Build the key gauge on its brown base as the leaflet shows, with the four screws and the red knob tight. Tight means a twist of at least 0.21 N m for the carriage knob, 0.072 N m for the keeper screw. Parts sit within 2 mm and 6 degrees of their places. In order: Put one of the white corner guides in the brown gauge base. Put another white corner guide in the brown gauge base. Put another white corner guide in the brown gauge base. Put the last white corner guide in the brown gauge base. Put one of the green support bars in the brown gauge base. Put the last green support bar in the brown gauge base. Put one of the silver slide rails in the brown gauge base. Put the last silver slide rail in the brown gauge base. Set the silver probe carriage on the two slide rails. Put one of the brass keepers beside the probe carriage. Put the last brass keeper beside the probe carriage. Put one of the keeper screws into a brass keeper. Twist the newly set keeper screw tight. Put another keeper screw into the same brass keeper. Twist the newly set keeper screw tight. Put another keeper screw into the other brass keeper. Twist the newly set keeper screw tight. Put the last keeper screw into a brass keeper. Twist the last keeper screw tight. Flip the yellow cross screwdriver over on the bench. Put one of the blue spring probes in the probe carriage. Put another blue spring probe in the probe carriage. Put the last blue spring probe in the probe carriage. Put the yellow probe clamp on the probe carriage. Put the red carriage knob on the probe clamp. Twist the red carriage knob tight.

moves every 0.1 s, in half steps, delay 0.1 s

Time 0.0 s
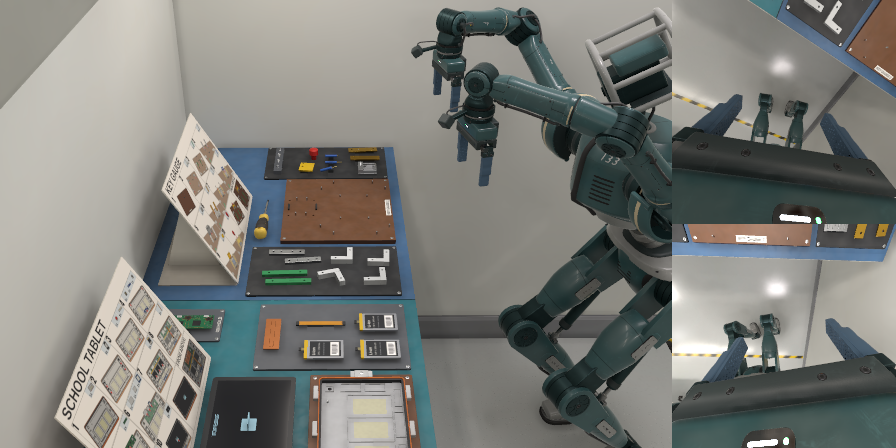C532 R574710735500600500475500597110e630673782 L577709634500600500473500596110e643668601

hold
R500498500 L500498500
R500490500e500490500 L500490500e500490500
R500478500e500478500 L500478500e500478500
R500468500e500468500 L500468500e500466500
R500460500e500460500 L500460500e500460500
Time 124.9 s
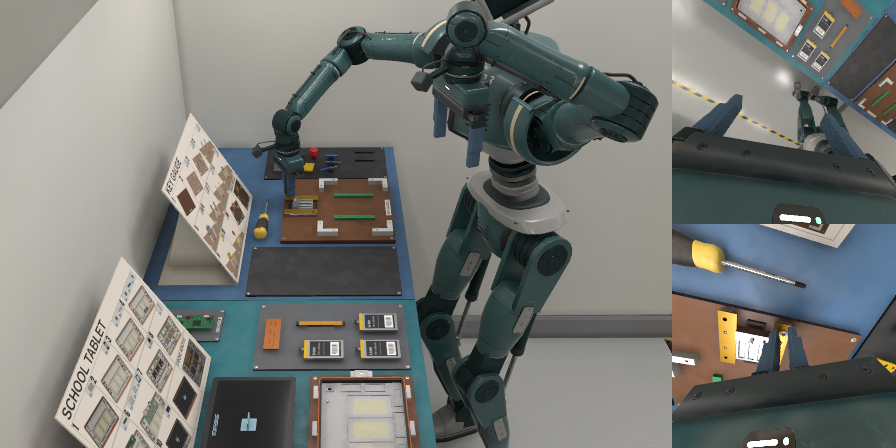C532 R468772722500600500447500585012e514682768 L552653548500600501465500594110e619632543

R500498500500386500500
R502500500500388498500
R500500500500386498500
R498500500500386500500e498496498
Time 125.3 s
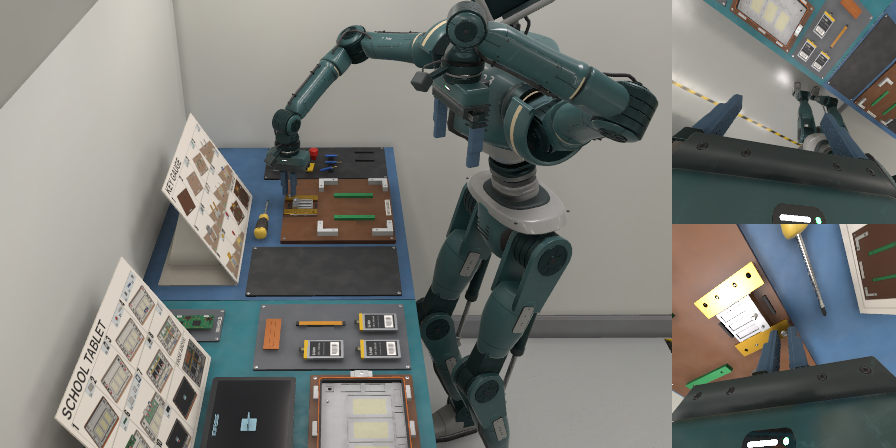C532 R468772722500600500402500519012e514681768 L552653548500600501465500594110e619632543

R500500500500386500500
R500500500500386500500
R500502500500388500500e496494498
R500500500500386500500
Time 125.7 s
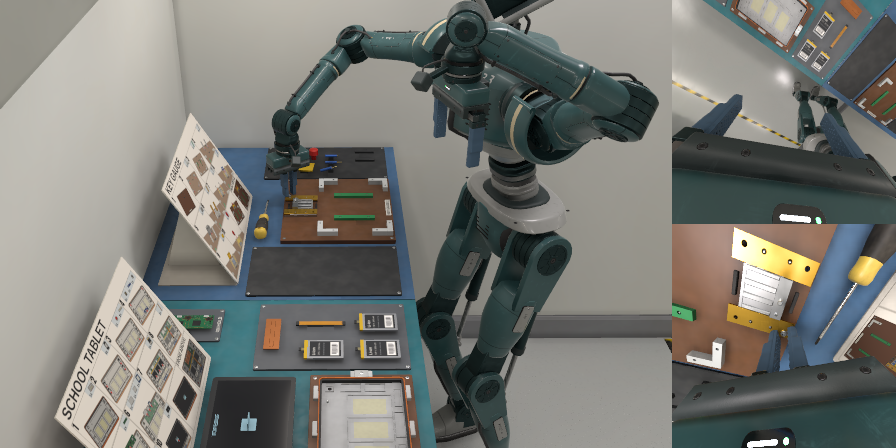C532 R467772722500600500420500440012e514680767 L552653548500600501465500594110e619631543

R500500500500386500500
R500502500500386498500
R500504500500386498500
R500504500498388500500e500496500
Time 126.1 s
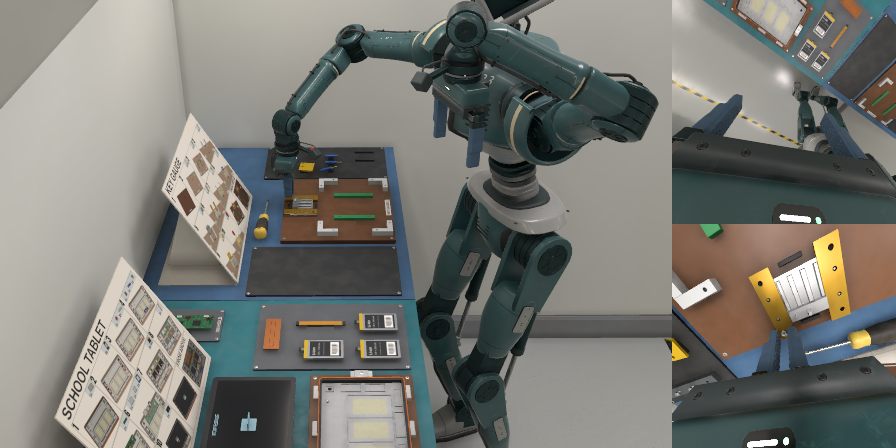C532 R467772722500600500491500400012e513680767 L552653548500600501465500594110e619632543

R500504502498394500500
R500502500500434500500
R500502498500474500500
hold
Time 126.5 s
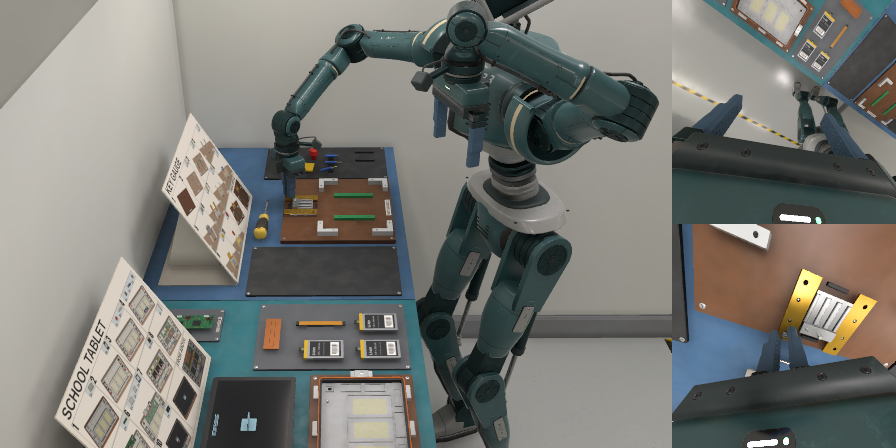C532 R467773722500600500556500417012e513680767 L552653548500600501465500594110e619631543

R500500502500500500488
hold
hold
hold
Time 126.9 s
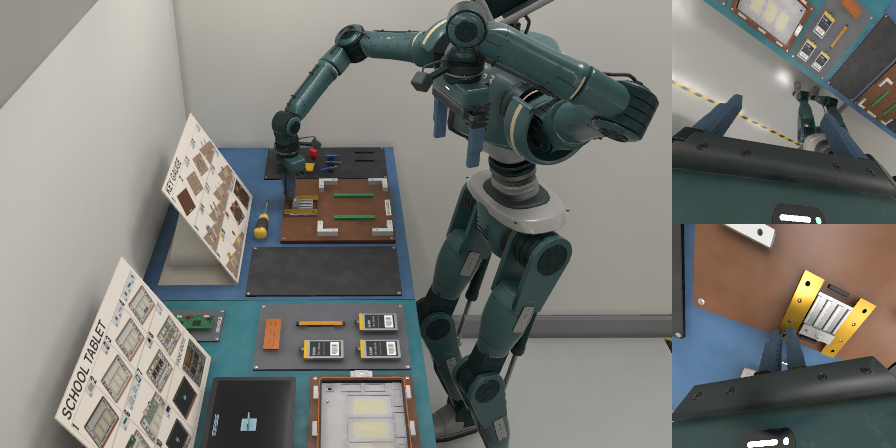C532 R467773721500600500558500419008e513680767 L552653548500600501465500594110e619632543

hold
hold
R500500500500546500500
R500500500500592500500
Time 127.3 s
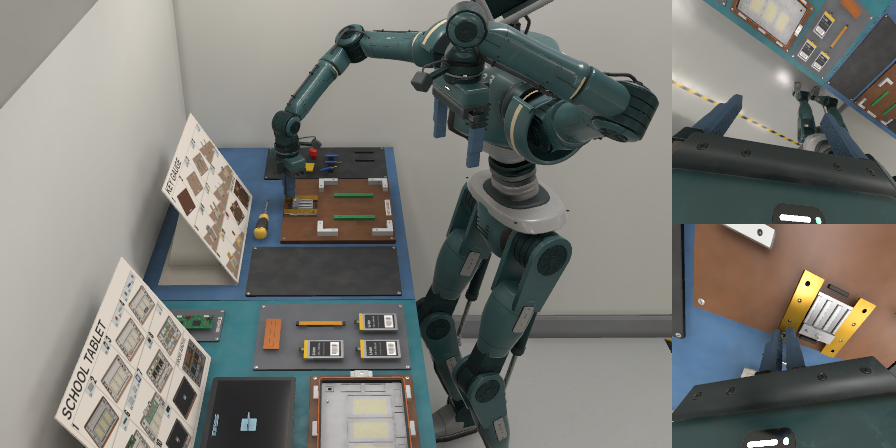C532 R467773721500600500556500417007e513680767 L552653548500600501465500594110e619632543

R500500500500614500500e502500502
R500500500502612500500
R500500500502612500500
R500500500500614500500e500500500
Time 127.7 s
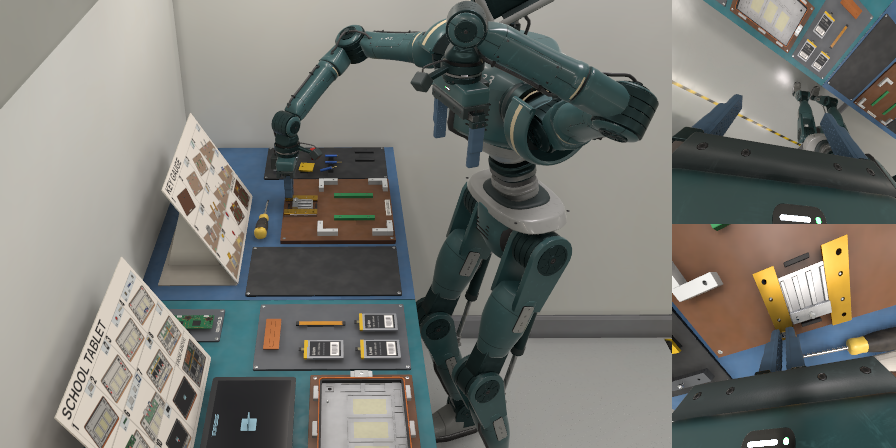C532 R467773722500600500478500402007e513680767 L552653548500600501465500594110e619632543

R500500500500614500500
R500500500500614500500
R500500500500614500500
R500502500502612500500e498498498
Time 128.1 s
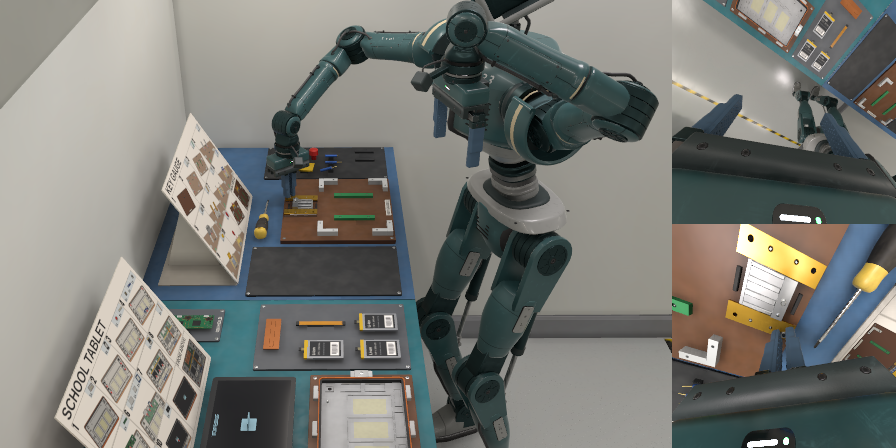C532 R467773722500600500413500451007e513681767 L552653548500600501465500594110e619632543

R500502500502612500500
R500500500500614500500
R500502500500612500500
R498502500500614500500e500500500
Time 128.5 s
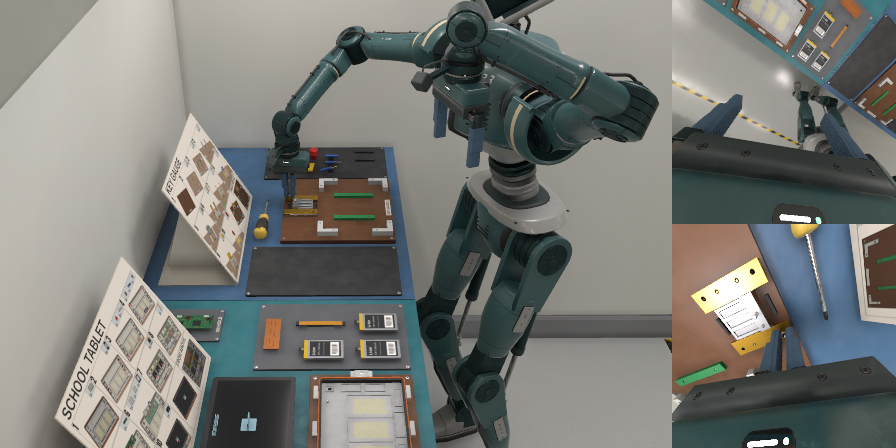C532 R468773722500600500405500530007e514681767 L552653548500600501465500594110e619632543

R498502500500614500500
R498502500502612500500
R498502500502614502500
R498502500500614502500e500500500
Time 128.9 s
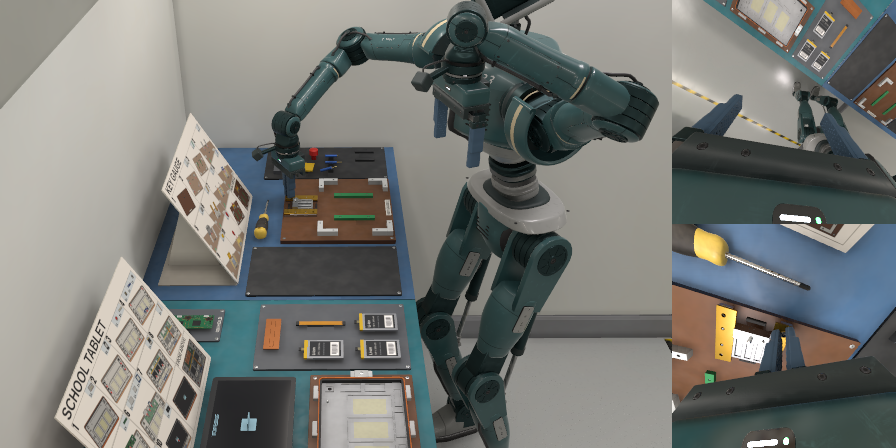C532 R468773722501600500458500591007e514682767 L553653548500600501465500594110e619632543

R498502500500612502500
R498502500500614500500
R498502500500612500500
R498502500500614502500
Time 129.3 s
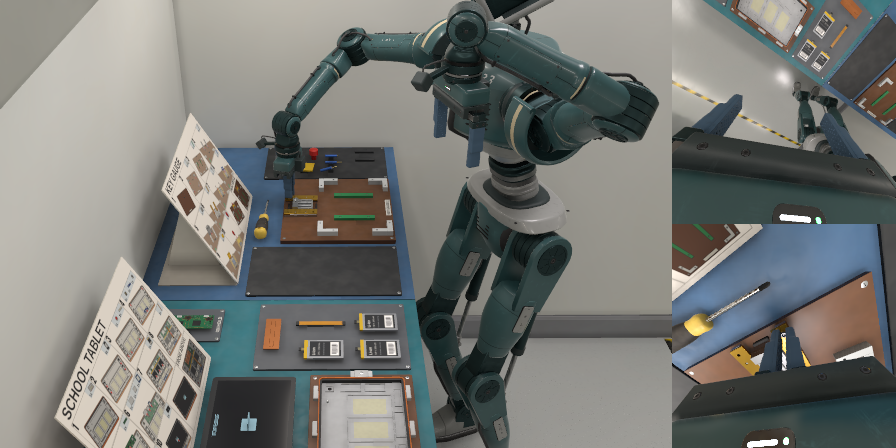C532 R468773722501600500539500592007e514682768 L553653548500600501465500594110e619632543

R498502500502614502500e500498500
R498502502500614500500
R498502502500612500500
R498502502500614500500
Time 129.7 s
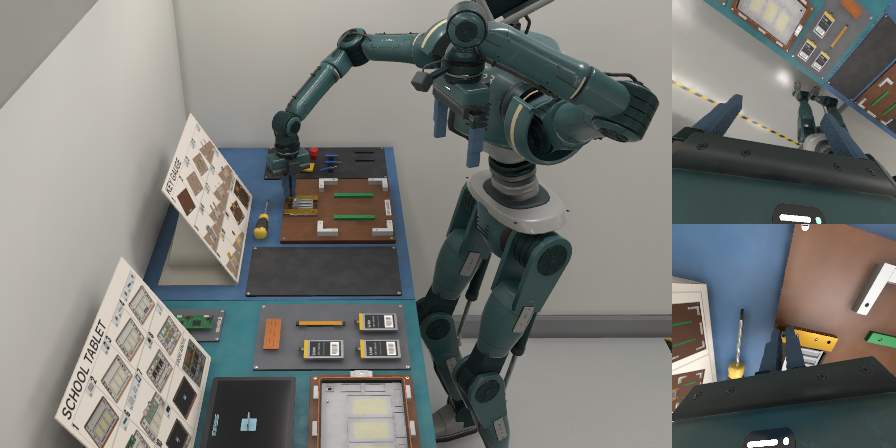C532 R468773721500600499594500534007e514683768 L553653548500600501465499594110e619632543

R500502502502614500500e500500500
R500502502502606500510
R500500502502566500505
R500500500500526500500
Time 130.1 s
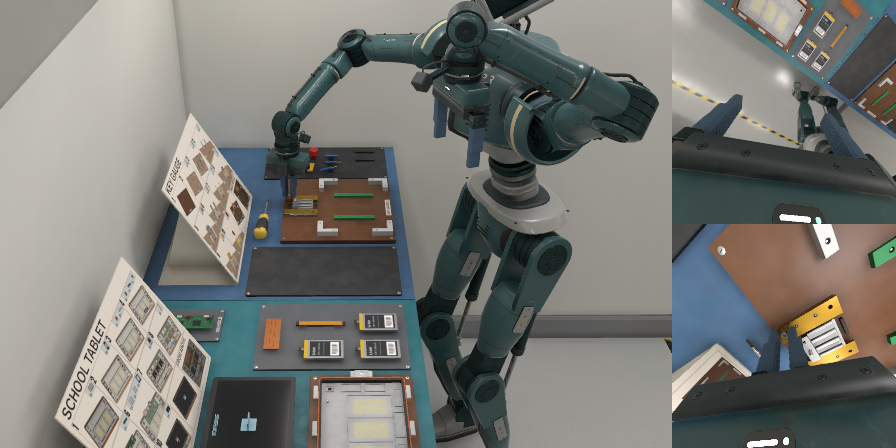C532 R467774722500600500591500459017e514683768 L552653548500600501465499594110e619632543

hold
R500500500500500500500
R500500500
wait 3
R500498500500454500500
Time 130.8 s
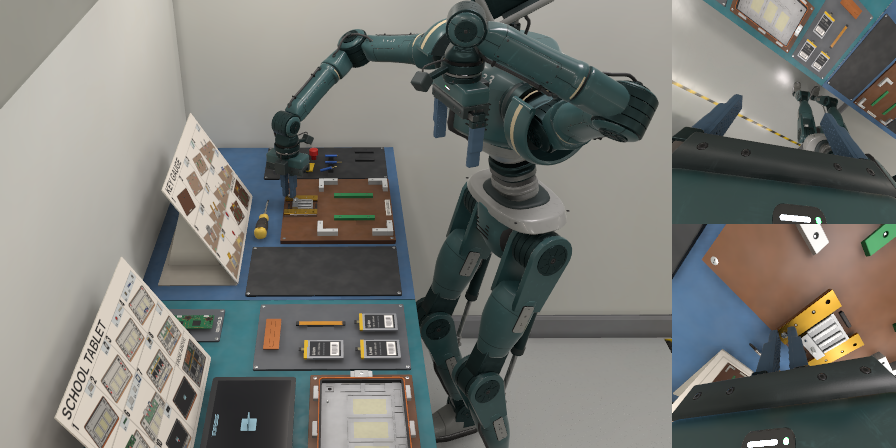C532 R467773722500600500589500454012e515683768 L552653548500600501465500594110e619632543

R500496500500408500500
R500496500500388500500e498492500
R500496500500388500500
R500496500500386500500
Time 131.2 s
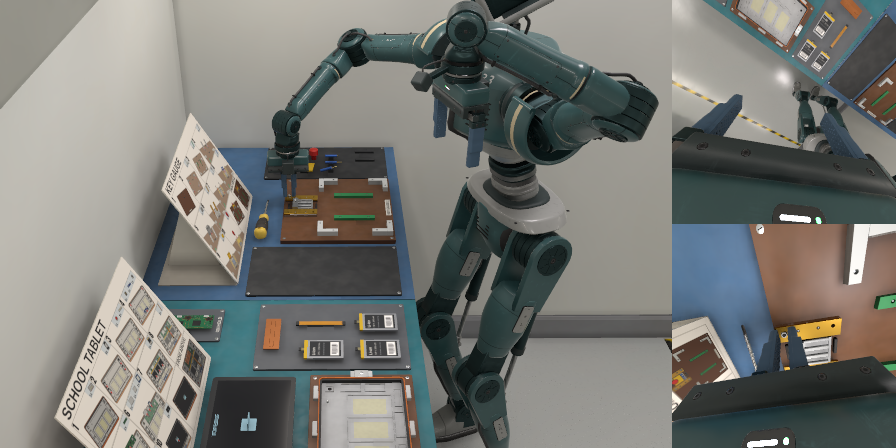C532 R467773722500600500599500515012e514683768 L552653548500600501465500594110e619632543

R500498500500386500500
R500498500500388498500
R500500500500388498500e496494498
R500500500498386500500
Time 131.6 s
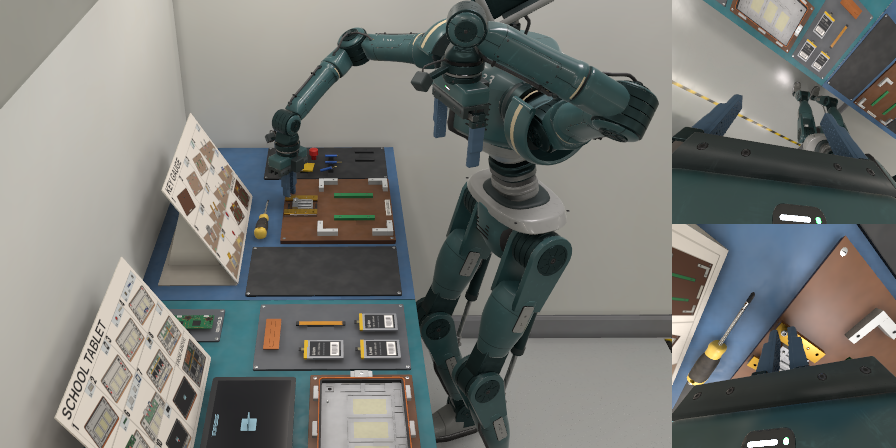C532 R468772722500600500555500583012e515682768 L552653548500600501465500594110e619632543

R500500500498388500500
R500500502500386500500
R500500500500388500500e494492495
R500500500500388500500
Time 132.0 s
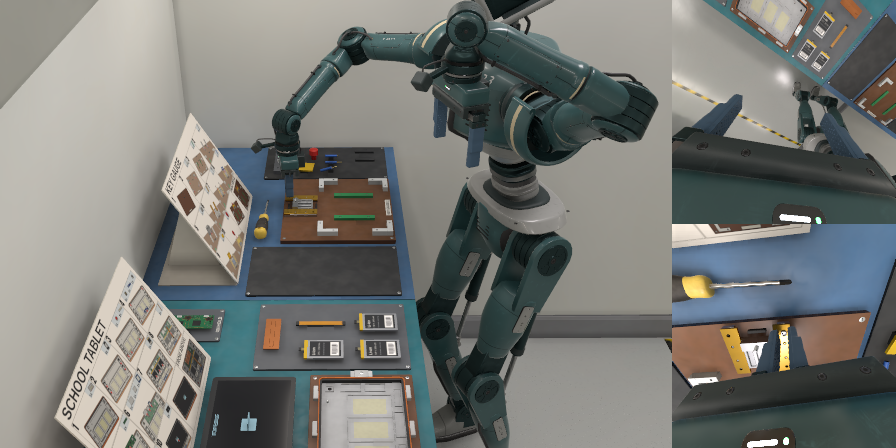C532 R467772722500600500476500597012e514682768 L552653548500600501465500594110e619632543

R498500500500388500500
R500500500500388500500
R500500500500386500500
R500500500500386500500
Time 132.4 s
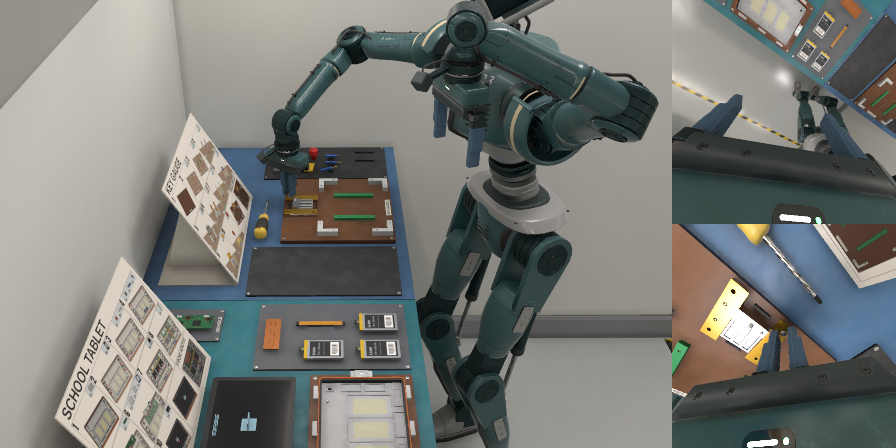C532 R467772721500600499413500549012e514681768 L552653548500600501465500594110e619632543

R500500500500386500500e494492495
R500500500500386500500
R500500500500386500500
R500500500500386500500
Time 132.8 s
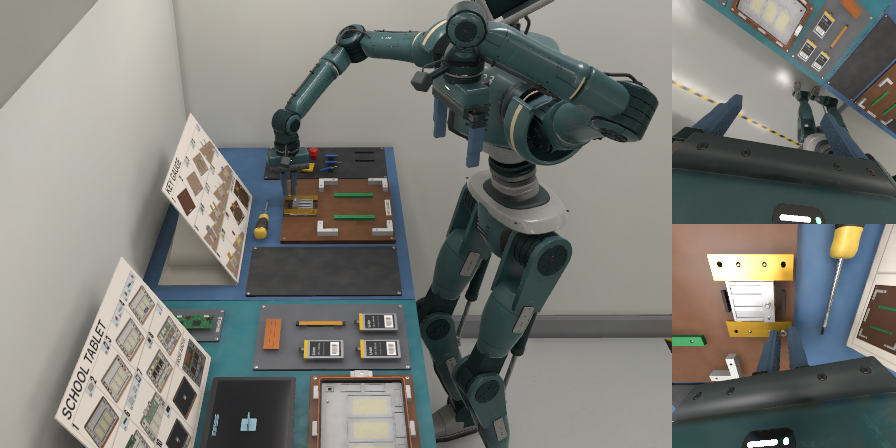C532 R467772722500600500405500468012e513680767 L552653548500600501465500594110e619632543

R500500500500386500500
R500502500500386500500
R500502500500388500500e494494495
R500502500500386500500
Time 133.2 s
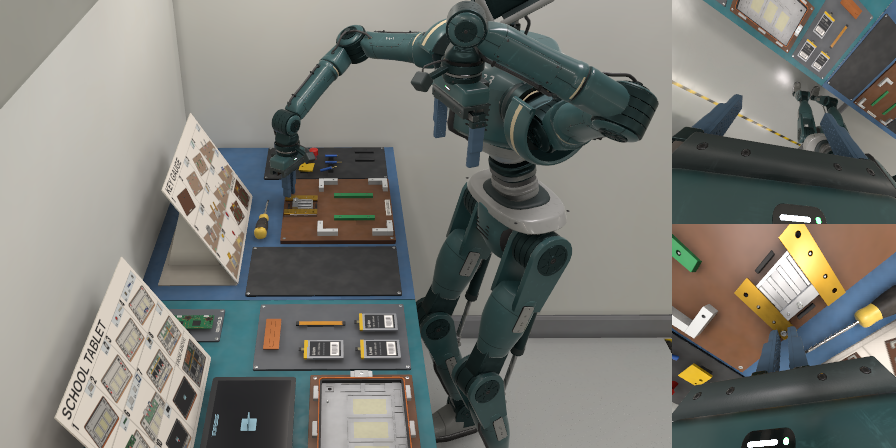C532 R467773722500600500459500409012e514680768 L552653548500600501465500594110e619632543

R500502500500386500500
R500504500500388500500
R500504500500396500500
R500504500500432500500
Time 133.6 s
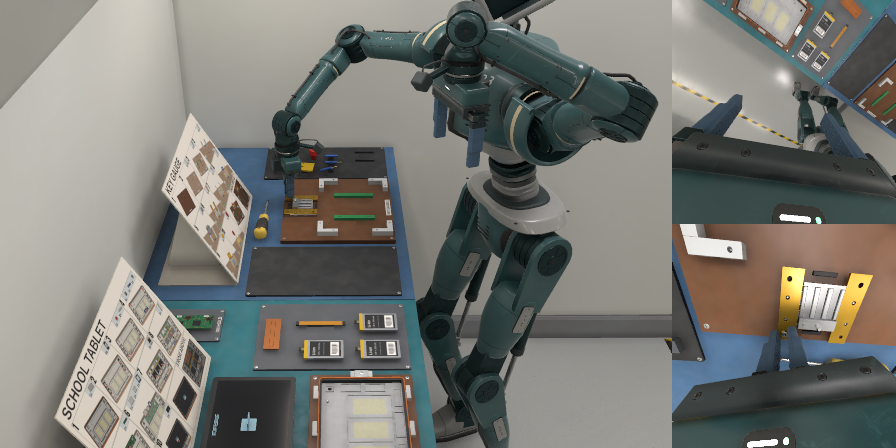C532 R467773722500600500539500408012e513680767 L552653548500600501465500594110e619632543

R500502500
hold
R500500500500500500488
hold
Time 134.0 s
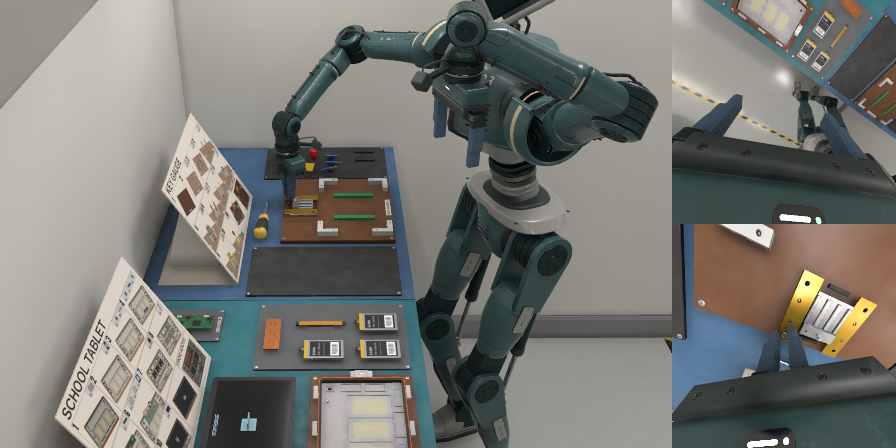C532 R467773722500600500557500418011e513680767 L552653548500600501465500594110e619632543

hold
hold
hold
hold
R500500500500546500500e498498498
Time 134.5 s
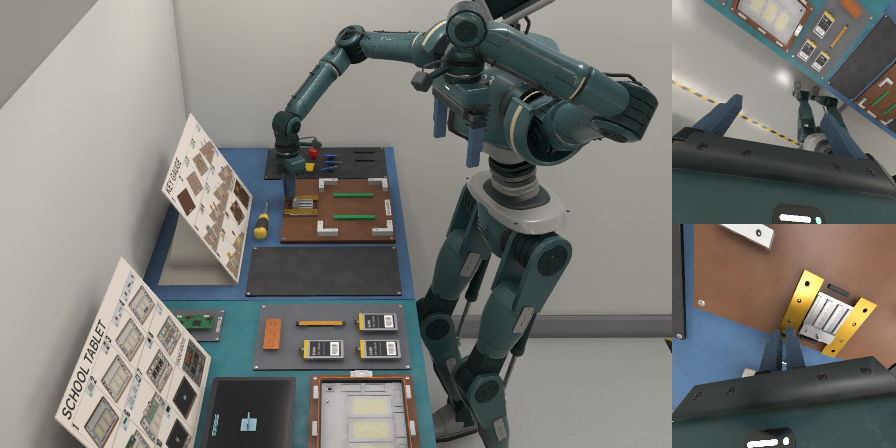C532 R467773722500600500557500418007e513680767 L552653548500600501465500594110e619632543

R500500500500592500500
R500500500500610500500
R500500500500612500500e500500500
R500500500500614500500
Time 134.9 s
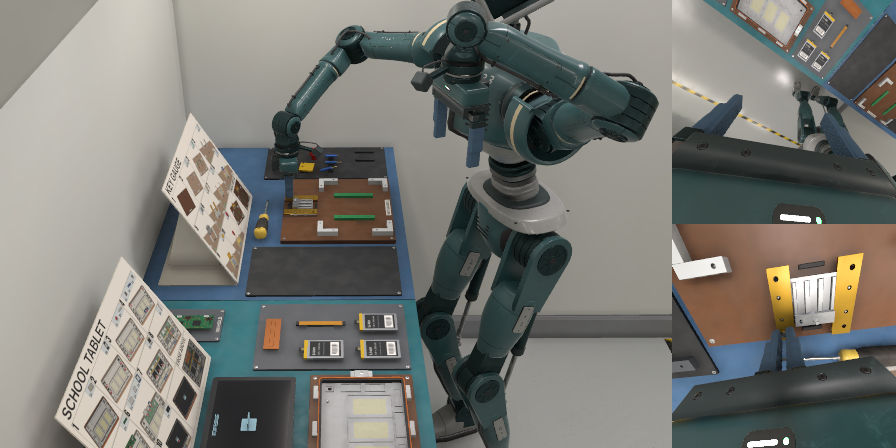C532 R467773722500600500498500400007e513681767 L552653548500600501465500594110e619632543

R500500500500614500500
R500500500500612500500e500502500
R500500500500614500500
R500500500502612500500
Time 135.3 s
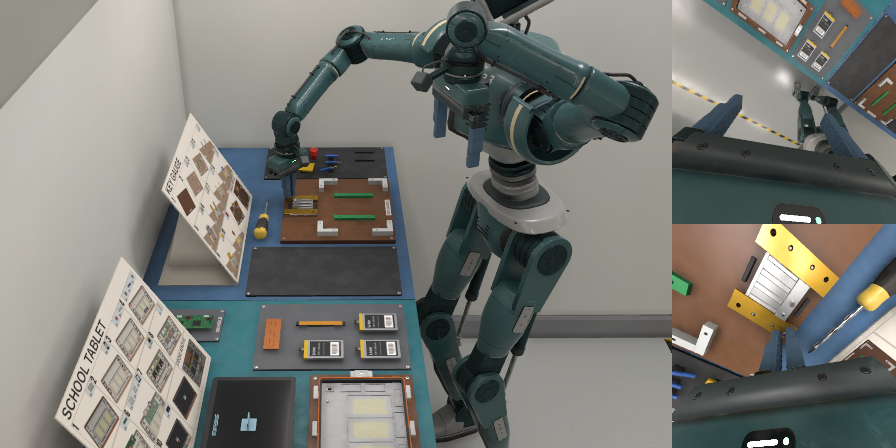C532 R467773722500600500425500434007e513681767 L552653548500600501465500594110e619632543

R500500500502612500500e500500500
R500500500500612500500
R500500500500612500500
R500500500500612500500
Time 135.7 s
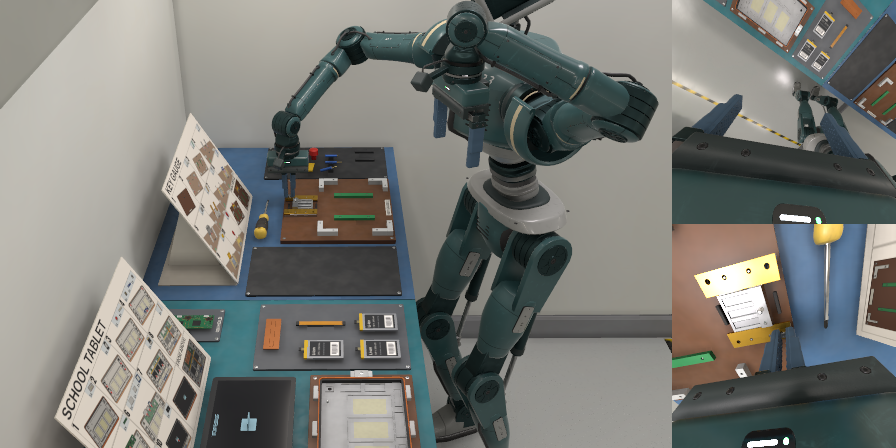C532 R468773722500600500401500511007e513681767 L552653548500600501465500594110e619632543

R500500500500614502500e500500500
R498500500502614500500
R498500500500612500500
R498500500500614500500
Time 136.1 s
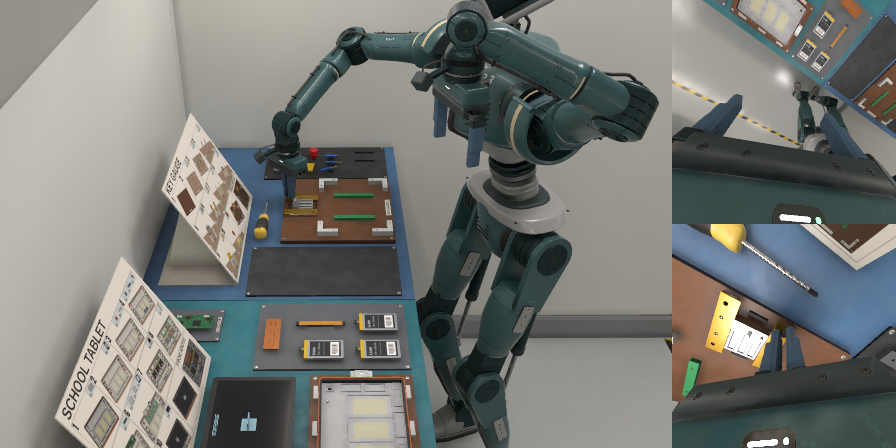C532 R468773722501600500440500580007e514682767 L552653548500600501465500594110e619632543

R498500500500616502500e500500500
R498500500502614502500
R498500500502612500500
R498500500500612500500
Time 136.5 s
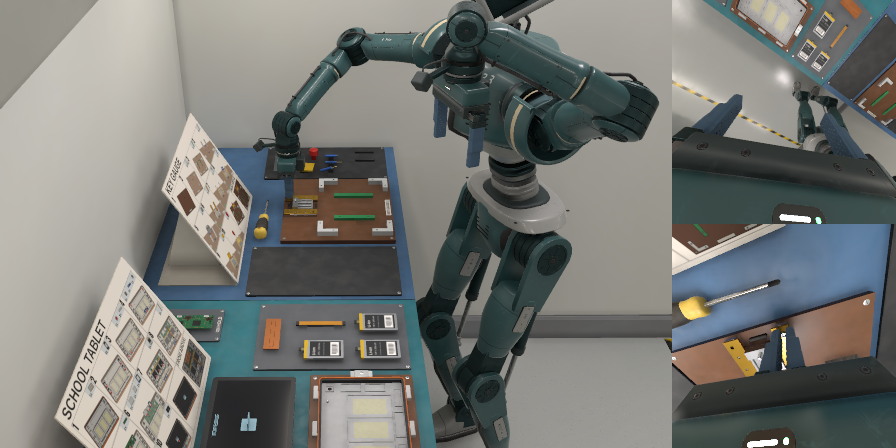C532 R468774722500600500518500598007e514682767 L552653548500600501465500594110e619631543

R498502500500614502500e502500502
R498500500500612502500
R498500500500612502500
R498500500500612500500e500500500
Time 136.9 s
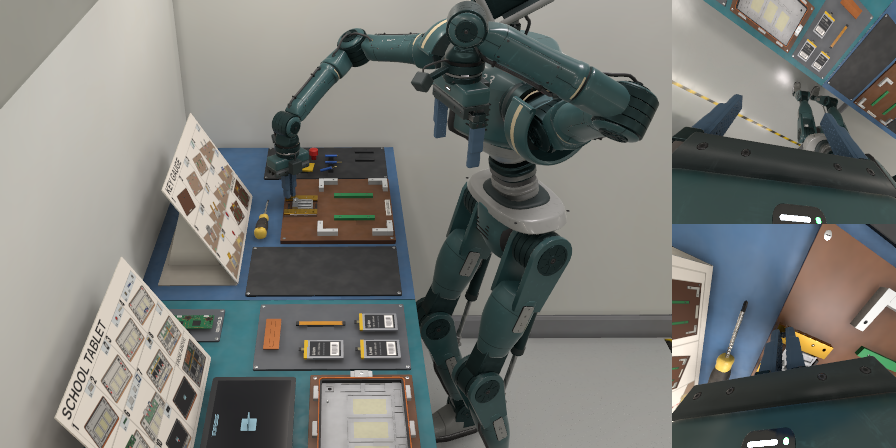C532 R468774721500600500585500553007e514683768 L552653548500600501465499594110e619632543

R500502500500612500500
R500502500502612500500
R500500500502606500510
R500500500500566502505
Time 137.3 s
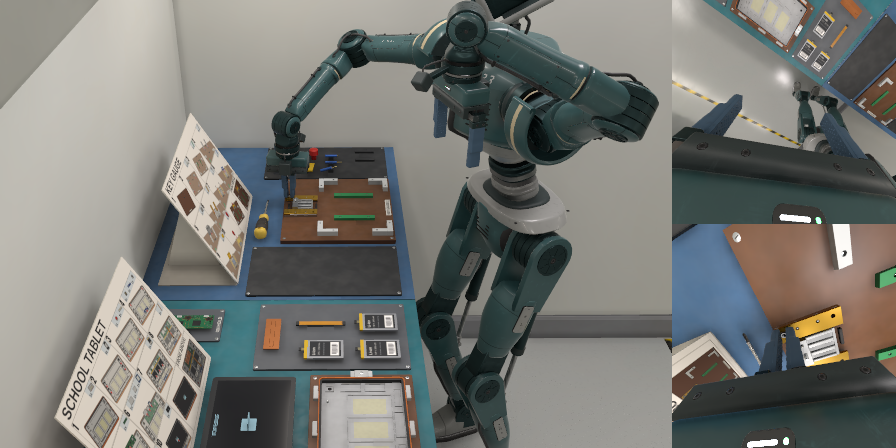C532 R468774721501600500597499474007e514684768 L552653548500600501465500594110e619632543

R500500500500526502500
hold
R500500500
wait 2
R500498500500454500500e498492500
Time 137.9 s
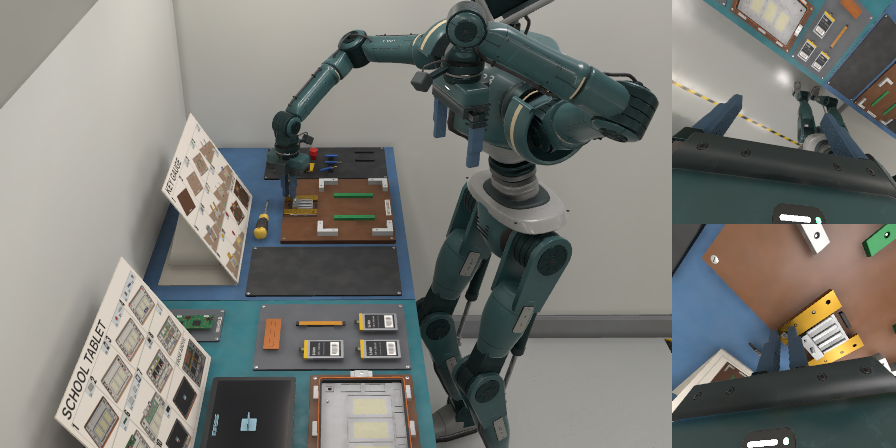C532 R467774722500600500589500455012e515684768 L552653548500600501465500594110e619632543

R500498500500408500500
R500496500500388498500
R500496500500386498500
R500496500500388500500e498494500
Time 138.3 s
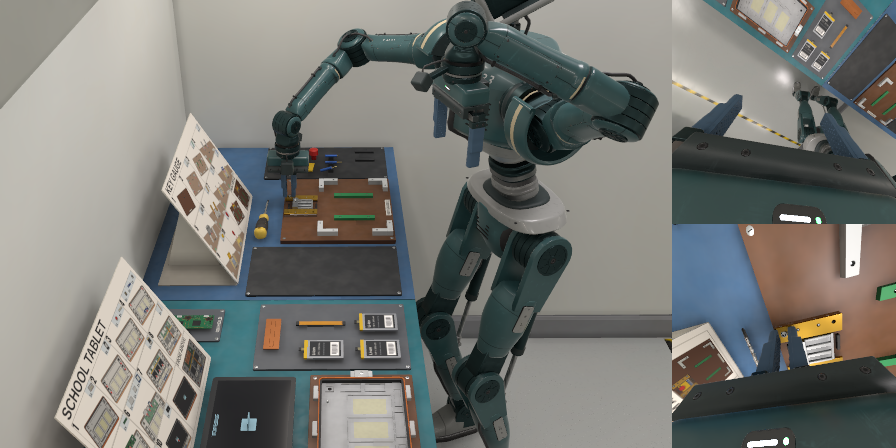C532 R468773722500600500600500507012e515683768 L552653548500600501465500594110e619632543

R500496500500388500500
R500496500500388500500
R500498500500386498500
R500500502500388498500e496494498
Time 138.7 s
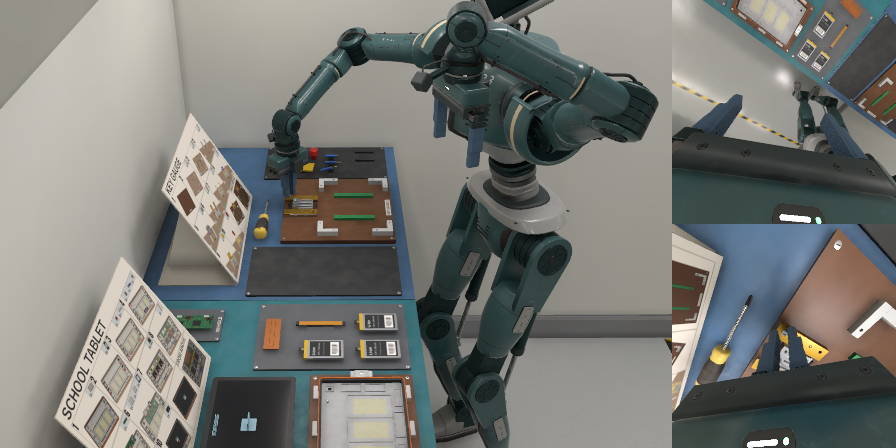C532 R467772721500600500563500578012e514682768 L552653548500600501465500594110e619632543

R500500500500388500500
R500500500498388500500
R500500500500388500500
R498500500500388500500e498496498
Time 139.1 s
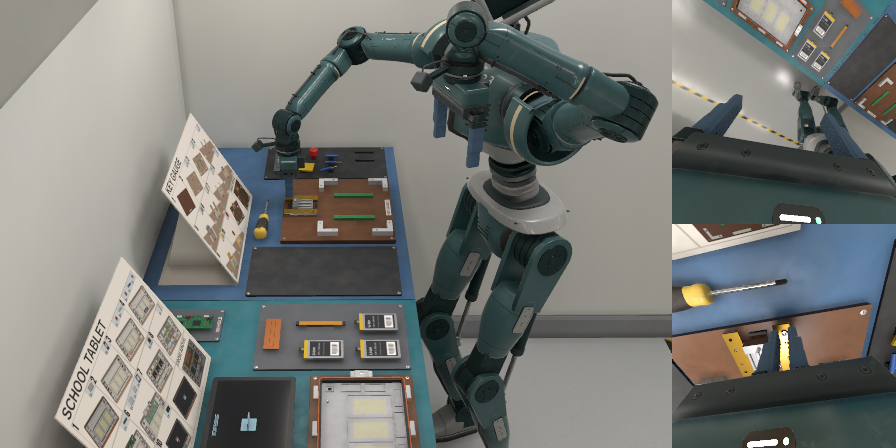C532 R468772721500600500485500599012e514682768 L552653548500600501465500594110e619632543

R500500500500386498500
R500500500500386498500
R500502500500388500500e496494498
R500500500500388500500
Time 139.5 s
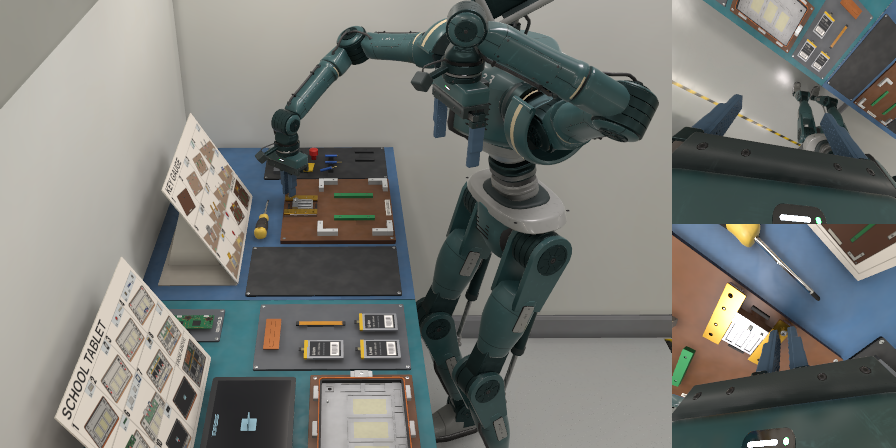C532 R467772722501600500417500556012e514681768 L552653548500600501465500594110e619632543

R500498500500388500500
R500500500500386500500
R500500500500386500500
R500500500500386500500e496492498
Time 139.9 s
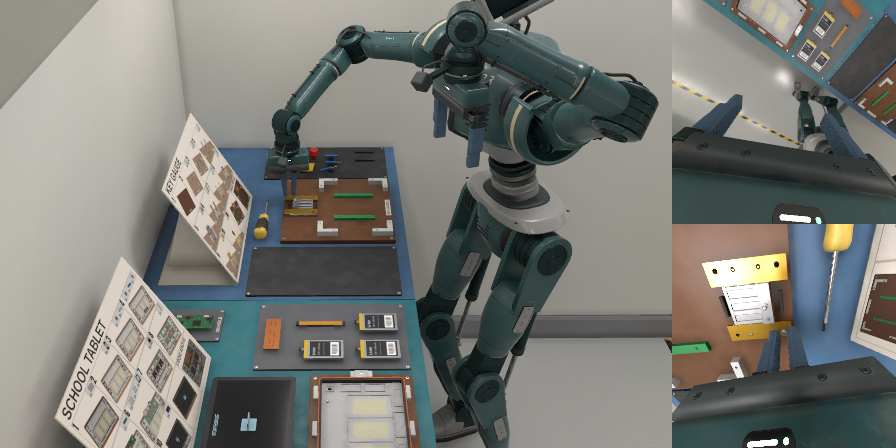C532 R468772722500600500403500477012e514681768 L552653548500600501465500594110e619632543

R500500500500388500500
R498502500498388500500
R500504500500386498500
R500504500500386500500
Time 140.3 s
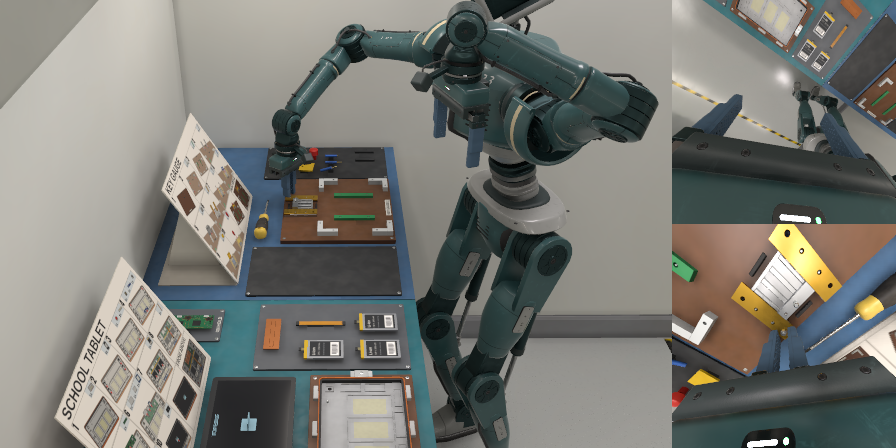C532 R467772721500600500451500413012e513680767 L552653548500600501465500594110e619632543

R500504500500386500500
R502504500500388500500e500496500
R500504500500396500500
R500502500500432500500
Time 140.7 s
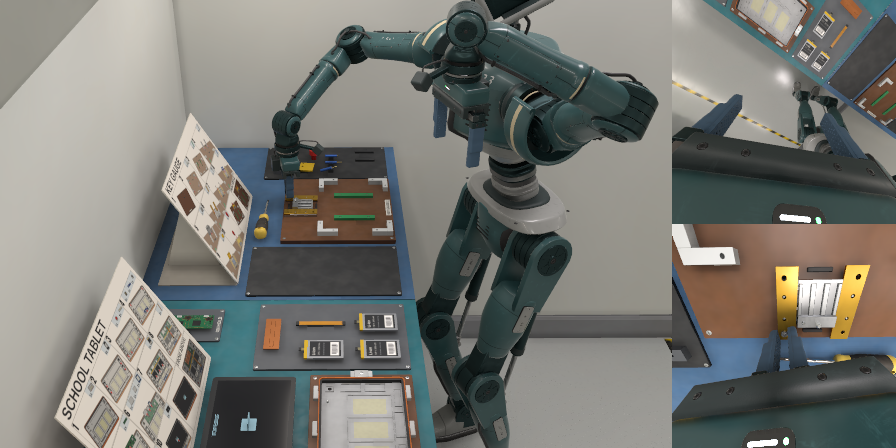C532 R468773722500600500530500405012e513680767 L552653548500600501465500594110e619632543

hold
R500500500500496500500
R500500500500500500488
hold
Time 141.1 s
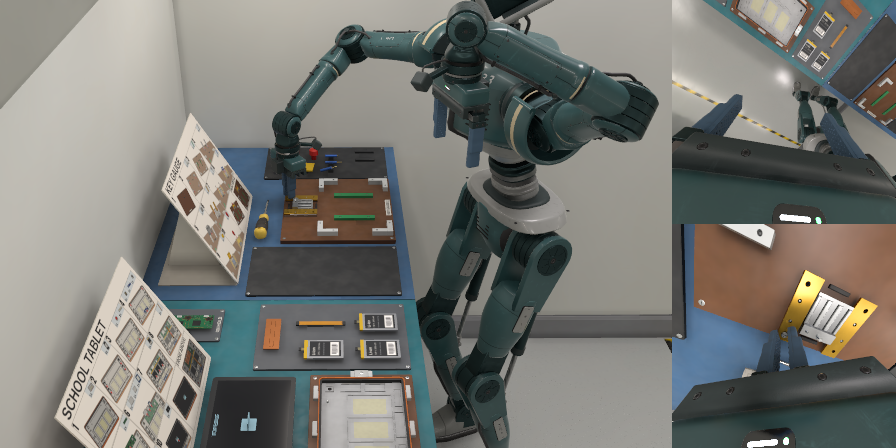C532 R467773722500600500558500418012e513680767 L552653548500600501465500594110e619632543

hold
hold
hold
hold
R500500500500546500500
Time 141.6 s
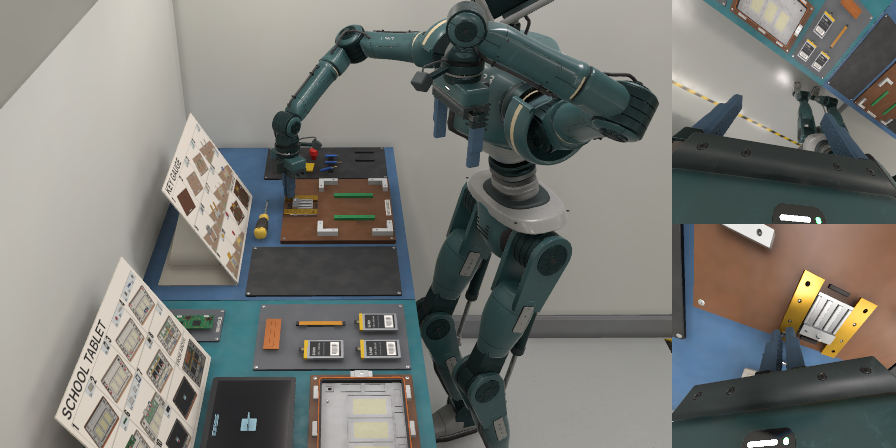C532 R467773722500600500558500418007e513680767 L552653548500600501465500594110e619632543

R500500500500592500500e500498500
R500500500500612500500
R500500500500612500500
R500500500500614500500
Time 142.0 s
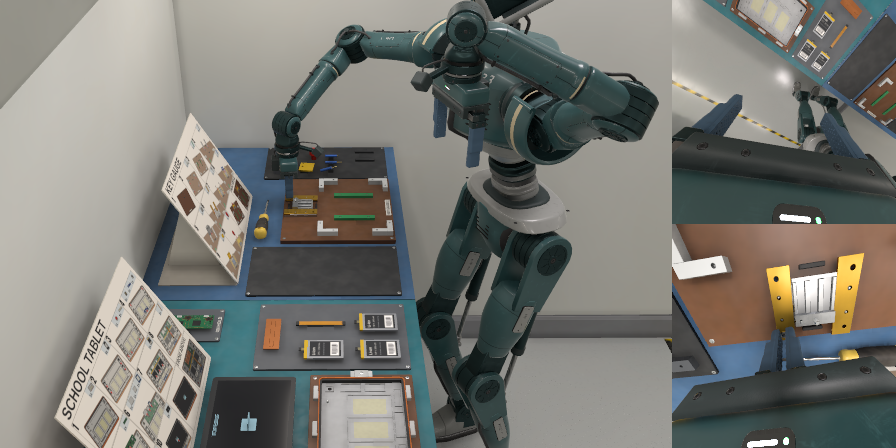C532 R467774722500600500499500400007e513680767 L552653548500600501465500594110e619631543

R500500500500614500500e500502500
R500500500500614500500
R500500500500614500500
R500500500502612500500e498498498
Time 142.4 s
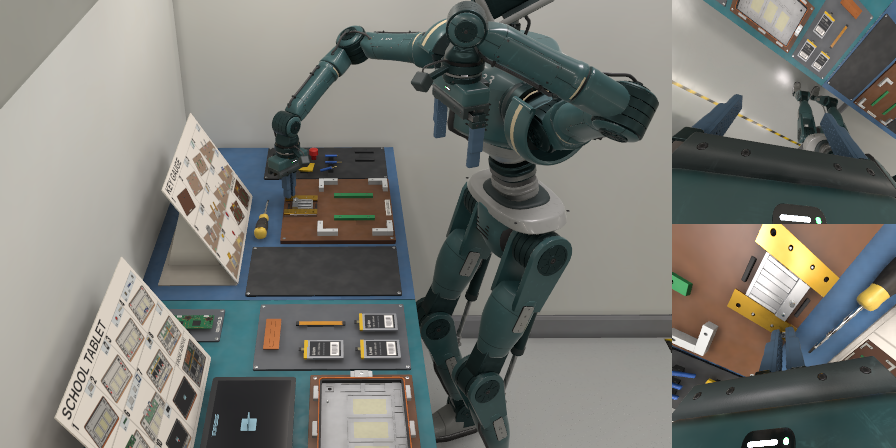C532 R468774722500600500425500434007e513681767 L552653548500600501465500594110e619632543

R500500500502612500500
R500500500500612500500
R498500500500614500500
R498500500500614500500e500500500
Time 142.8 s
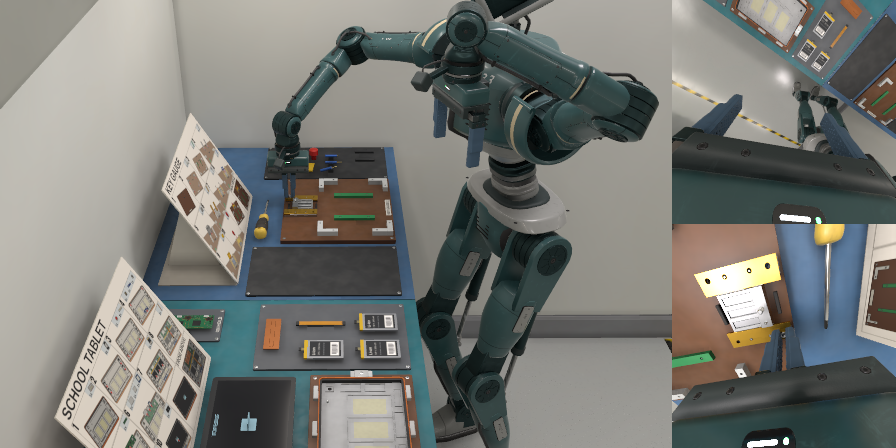C532 R468774722500600500400500510007e514681767 L552653548500600501465500594110e619631543

R498500500500614500500
R498500500500614500500
R498500500500614500500
R498500500500612500500e500500500
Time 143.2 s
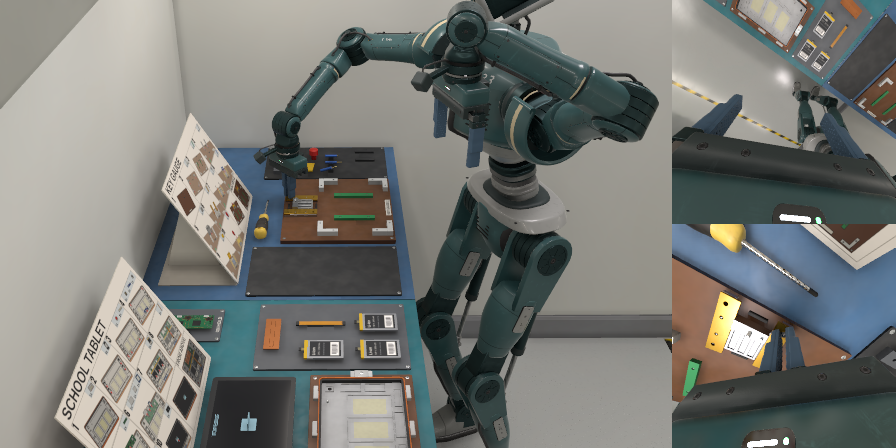C532 R468774722500600500440500580007e514682767 L552653548500600501465500594110e619632543

R498500500500612502500
R498500500502614502500
R498500500500614500500
R498500500500614500500e500500500
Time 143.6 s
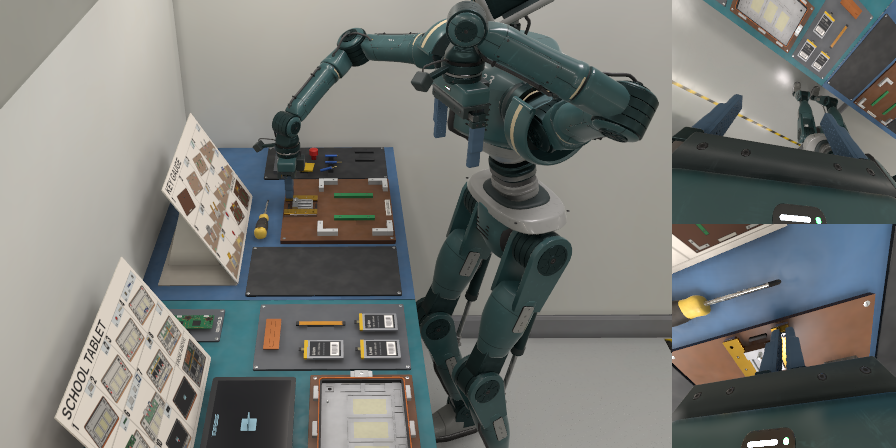C532 R468774722500600500518500598007e514683768 L552653548500600501465500594110e619632543

R498500500500616502500
R498500500502614502500
R498500500500614500500e500500500
R500500500500614500500
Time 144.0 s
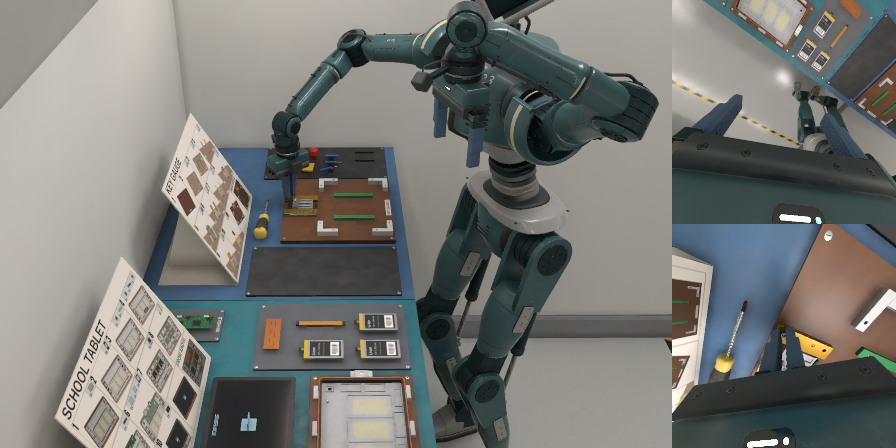C532 R468774722500600500584500554007e514683768 L552653548500600501465500594110e619632543

R500500500500614500500
R500500500502614502500
R500500500502606500510e498500498
R500500500500566500504
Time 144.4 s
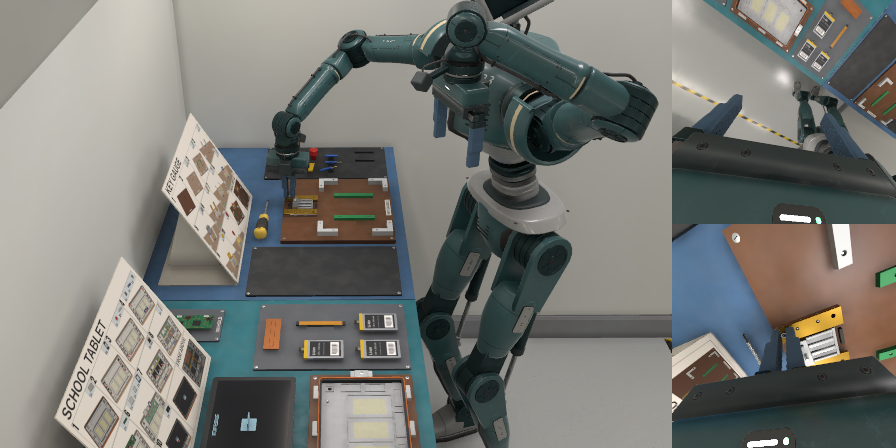C532 R468774722500600500597500474008e515684768 L552653548500600501465500594110e619632543

hold
hold
R500500500500500500500
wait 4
R500498500500454500500
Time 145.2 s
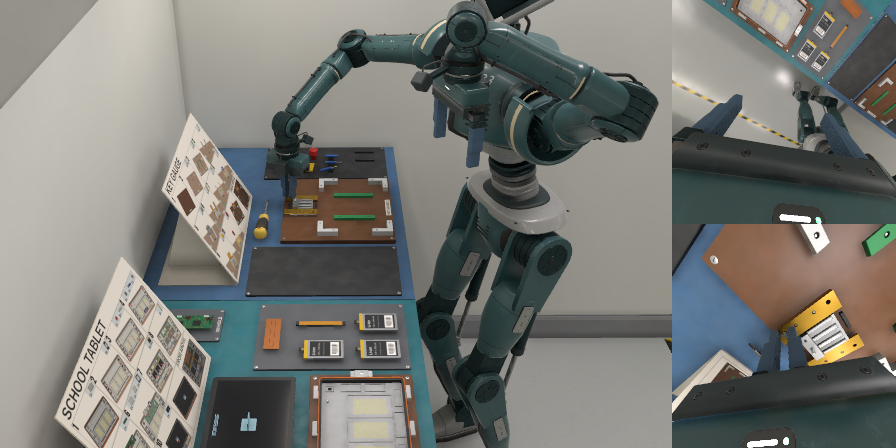C532 R467774722500600500589500455011e514683768 L552653548500600501465500594110e619632543

R500496500500408500500
R500496500500390500500
R500496500500386500500e498492500
R500496500500386500500
